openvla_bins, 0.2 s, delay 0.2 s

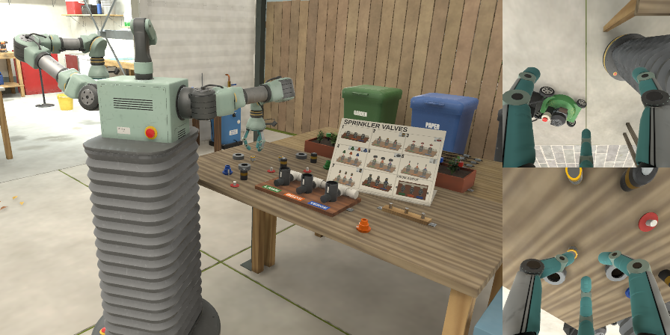R 20 -99 2030, -2 95 32, -38 29 -88, 43, tips 0 -29 146, 26 15 146, -26 14 146. L -684 -315 1910, -2 95 32, 97 9 -22, 142, tips 0 82 147, 71 -41 147, -71 -41 147. Base. Camera 644, 2 -95 -32

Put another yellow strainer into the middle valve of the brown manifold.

128 133 130 129 125 126 76 128 128 128 128 128 128 128 128 128 128 128 128 128 128 128 255 128 128 128 128 128 128 128 128 128 128 128 128
